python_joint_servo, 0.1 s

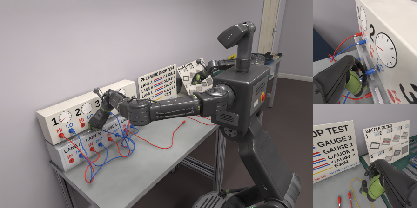R joints 83 79 -85 125 50 -62 114, 492 -304 189, 35 46 -81, 71 -69 -9, 4, tips 17 33 107, 18 61 108, 6 43 74, -10 40 66, -22 39 59. L joints 93 59 -97 79 60 -73 129, 608 464 158, 48 -22 -85, 1 -97 26, 0, tips 17 -38 106, 19 -54 108, 7 -45 62, -10 -43 56, -22 -42 51. Torso joints 426. Base. Camera -333 972 738, 62 -66 -42, -74 -66 -6
right.servo_j([1.441, 1.377, -1.483, 2.180, 0.867, -1.079, 1.986])
right.gripper.move(0.004)
right.move_thumb(0.017, 0.033, 0.107)
right.move_index(0.018, 0.061, 0.108)
right.move_middle(0.006, 0.043, 0.074)
right.move_ring(-0.010, 0.040, 0.066)
right.move_little(-0.022, 0.039, 0.059)
left.servo_j([1.616, 1.036, -1.702, 1.376, 1.053, -1.276, 2.250])
left.gripper.move(0.000)
left.move_thumb(0.017, -0.038, 0.106)
left.move_index(0.019, -0.054, 0.108)
left.move_middle(0.007, -0.045, 0.062)
left.move_ring(-0.010, -0.043, 0.056)
left.move_little(-0.022, -0.042, 0.051)
torso.move(0.426)
base.move(0.000, 0.000, 0.000)

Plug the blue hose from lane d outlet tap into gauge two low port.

right.servo_j([1.441, 1.378, -1.482, 2.181, 0.867, -1.079, 1.986])
right.move_middle(0.006, 0.043, 0.075)
right.move_little(-0.021, 0.039, 0.059)
left.servo_j([1.613, 1.023, -1.699, 1.355, 1.054, -1.272, 2.244])
left.move_thumb(0.018, -0.044, 0.103)
left.move_index(0.020, -0.049, 0.105)
left.move_little(-0.021, -0.041, 0.052)
